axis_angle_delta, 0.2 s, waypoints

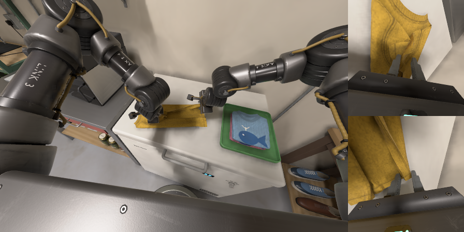R 599 -84 38, 56 11 -82, 80 16 58, 28. L 503 155 46, 55 11 -83, 81 16 56, 28. Base. Camera 125 9 523, 61 8 -79, 13 -99 0

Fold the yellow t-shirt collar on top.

right position: -0.8 -0.2 1.3; rotation: 0.26 -0.92 -0.29 0.1
left position: -0.9 -0.2 1.3
base: 0.0 0.0 0.0
